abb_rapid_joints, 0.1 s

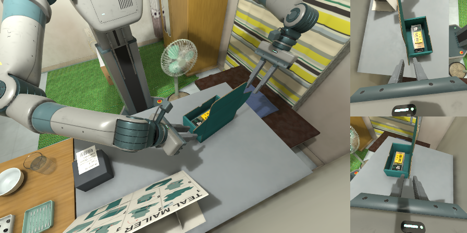R joints 65 30 -73 75 105 -61 -58, 693 -49 168, -2 69 -72, 100 0 -2, 30. L joints 73 46 -77 75 102 -76 -65, 692 283 193, -2 -43 -90, -100 0 2, 32. Torso joints 783. Base. Camera 917 -241 661, -51 31 -80, 58 81 -6
T_ROB_R: MoveAbsJ [65.0,30.4,-73.4,75.0,105.3,-61.1,-58.3], vmax, fine, tool0;
T_ROB_R: g_MoveTo 30.0;
T_ROB_L: MoveAbsJ [73.2,45.8,-77.5,74.8,102.2,-76.4,-65.1], vmax, fine, tool0;
T_ROB_L: g_MoveTo 31.8;
Set_torso [783.2];
Set_base [0.0,0.0,0.0];

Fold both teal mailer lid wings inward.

T_ROB_R: MoveAbsJ [64.4,26.6,-74.9,70.3,105.6,-60.4,-60.5], vmax, fine, tool0;
T_ROB_L: MoveAbsJ [71.7,43.8,-79.4,73.0,102.2,-73.8,-64.8], vmax, fine, tool0;
